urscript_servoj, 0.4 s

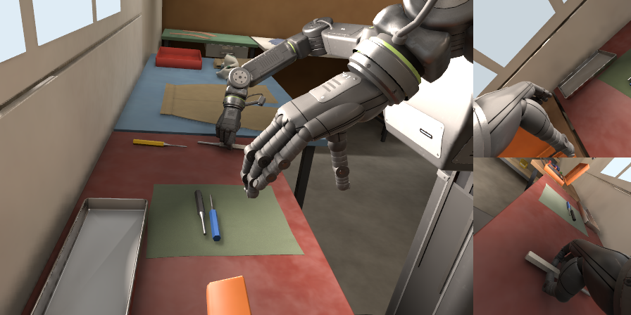R joints 92 80 -121 99 127 -44 -77, 416 -350 0, -1 0 -100, 32 95 0, 3, tips 15 29 90, 15 52 91, 6 37 53, -8 34 49, -18 34 44. L joints 147 79 -129 130 80 -72 51, 441 298 254, 0 0 -100, -100 0 0, 81, tips 13 10 103, 18 -89 104, 3 -90 105, -11 -90 102, -24 -88 86. Torso joints 672. Base. Camera 560 612 425, -15 -89 -42, -99 12 10
servoj([1.6105, 1.3924, -2.1181, 1.7347, 2.2177, -0.7761, -1.3450]) # right
rq_move(244) # right
set_thumb([0.015, 0.029, 0.090]) # right
set_index([0.015, 0.052, 0.091]) # right
set_middle([0.006, 0.037, 0.053]) # right
set_ring([-0.008, 0.034, 0.049]) # right
set_little([-0.018, 0.034, 0.044]) # right
servoj([2.5587, 1.3818, -2.2581, 2.2660, 1.3903, -1.2622, 0.8912]) # left
rq_move(0) # left
set_thumb([0.013, 0.010, 0.103]) # left
set_index([0.018, -0.089, 0.104]) # left
set_middle([0.003, -0.090, 0.105]) # left
set_ring([-0.011, -0.090, 0.102]) # left
set_little([-0.024, -0.088, 0.086]) # left
set_torso([0.672])
set_base([0.000, 0.000, 0.0000])

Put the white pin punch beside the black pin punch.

servoj([1.6962, 1.4327, -2.0696, 1.8423, 2.0984, -0.8215, -1.1138]) # right
rq_move(255) # right
set_thumb([0.015, 0.036, 0.087]) # right
set_index([0.016, 0.045, 0.088]) # right
set_middle([0.006, 0.038, 0.053]) # right
set_ring([-0.008, 0.034, 0.048]) # right
set_little([-0.018, 0.035, 0.042]) # right
servoj([2.5592, 1.3830, -2.2580, 2.2663, 1.3904, -1.2627, 0.8903]) # left
set_base([0.000, 0.000, 0.0001])
